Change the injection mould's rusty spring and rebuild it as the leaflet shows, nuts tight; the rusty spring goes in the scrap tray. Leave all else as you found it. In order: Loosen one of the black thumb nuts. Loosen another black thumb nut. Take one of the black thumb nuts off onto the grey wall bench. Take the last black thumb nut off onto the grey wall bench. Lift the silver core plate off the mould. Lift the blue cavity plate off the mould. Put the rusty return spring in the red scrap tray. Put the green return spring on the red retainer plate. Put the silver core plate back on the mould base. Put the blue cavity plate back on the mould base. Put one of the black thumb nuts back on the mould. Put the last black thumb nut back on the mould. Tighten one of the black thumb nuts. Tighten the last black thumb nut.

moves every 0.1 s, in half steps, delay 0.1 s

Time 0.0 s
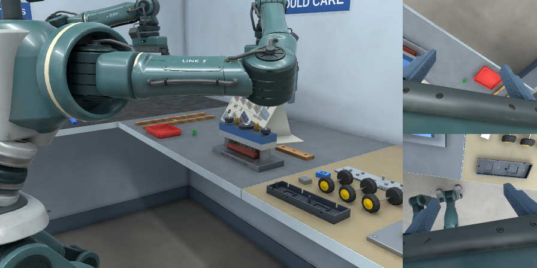C516 R541543476500600500581500441110e530521409 L461539550501600500419501559110e388500560

hold
B504500497
B513498488
B527496475
B540494463
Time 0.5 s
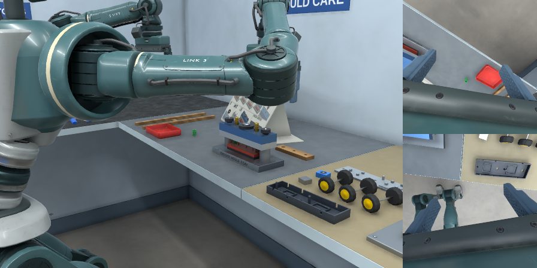C516 R543543475500600501580500439110e531521408 L465538550501600500421501561110e390500562

B551493453
B559491446
B564490442
B565489441
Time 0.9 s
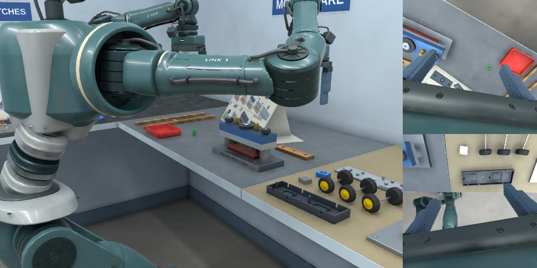C516 R562543470500600501570500429110e539521406 L495539556501600500430501571110e420500576

B562490442
B557491446
B549492454
B539494464
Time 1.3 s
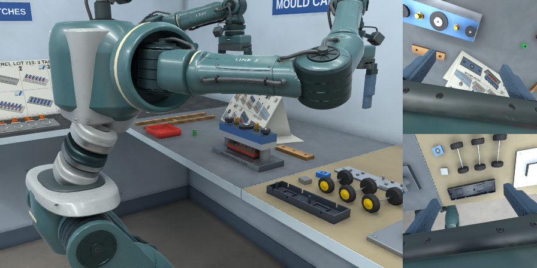C516 R583544461500600500558500418110e550521401 L531539556501600499443501582110e460500588

B526496476
B512498488
hold
hold
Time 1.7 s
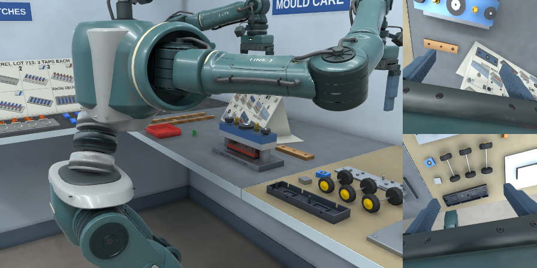C516 R591544456500600500553500415110e555521398 L544539555500600499448501585110e480500592

hold
hold
hold
hold
R494502509500518500460 L491506504500502500460
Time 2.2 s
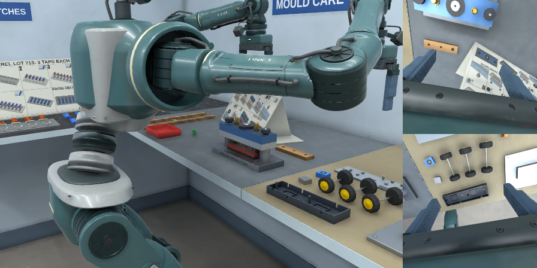C516 R590543456500600500553500415110e555521398 L543539555501600499448501585110e480500592

R487504519500538500460e500486500 L477514509500506500460e494504509
R476508532500566500460e500478500 L459528515500510500460
R469510542500592500460e505480511 L445540515500514500460
R463514551500608500460 L435556513500518500460
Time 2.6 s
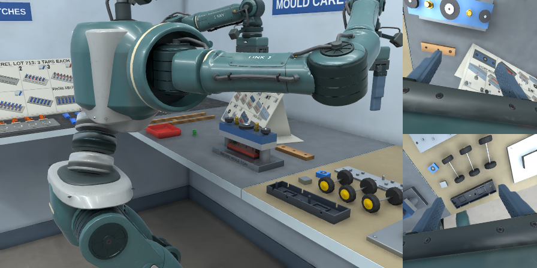C516 R588544460500600500529500404089e555519398 L539542556501600500451501587088e476502595

R462514553500614500460e511492519 L432568505498520501460
R462514553500616500463e512484523 L441568491500520503465
R462514553500618500500 L454564481501518502500
R464516553500618500500 L473550480501512502500
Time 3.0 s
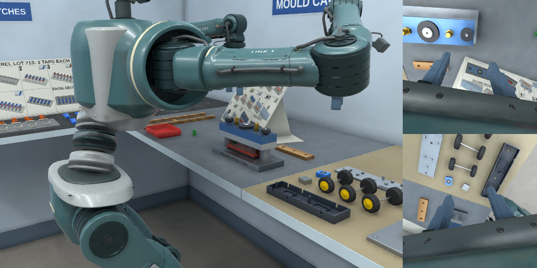C516 R580547471501600500452500412053e557516403 L526554557501600500463501593061e467508603

R463514551500618500500 L485530486500508500500
R463514551500618500500 L494514492
R463514551502618499500 L498506497
R462516553502618499500e514494539
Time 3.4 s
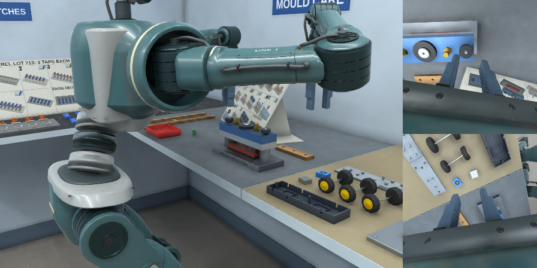C516 R572550481500600499403500477034e561516410 L522562554501600500469500595035e466512604

R460516554500618500500e513488542
R459518557500618500500
R459518559500618500500
R459520559500618500500
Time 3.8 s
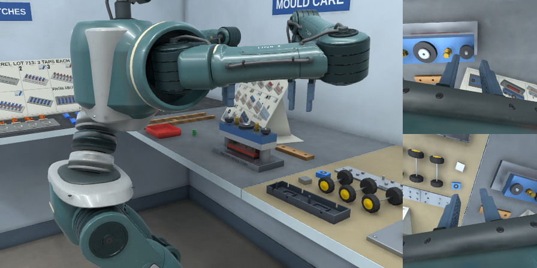C516 R563554493500600499418500558034e564515419 L522562554500600500469500595035e466512604

R458518558500618500500
R459520557502618499500
R459520557502616499500
R463520554500612500500e502490558
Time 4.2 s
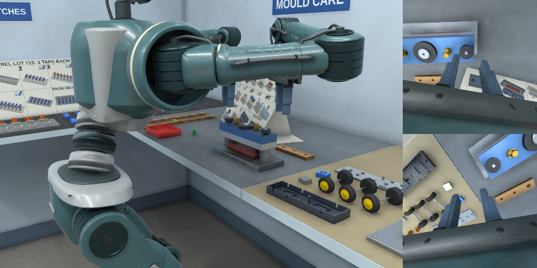C516 R555558505500600500488500599034e566515431 L522562554500600500469500595035e466512604

R465518550500606500500e500490554
R473512537500582500500e499496543
R480508524500556500500
R491504511500528500500
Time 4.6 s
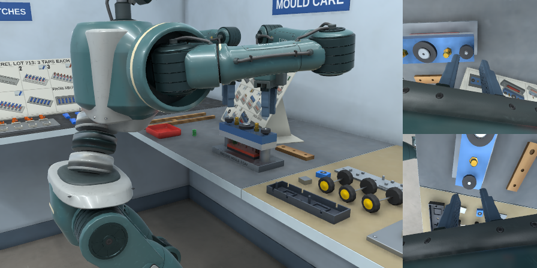C516 R547561515500600500557500582034e566514442 L522562554500600500469500595035e466512604

hold
hold
hold
R500512497 L503508493
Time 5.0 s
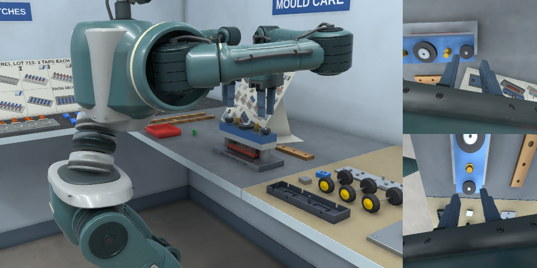C516 R546562516500600500567500574034e566514444 L522562554500600500469500595035e466512604

R501524494 L506520488
R503540493 L506540491
R502548496500498500500 L503552498
R500546497 L500548500
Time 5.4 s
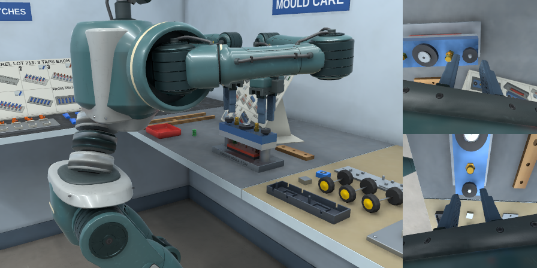C516 R547568515500600500567500574034e566516443 L523568552500600500469500595035e468514603

R499534498 L500536500
R500518500 L500518500
hold
R500500500 L500500500
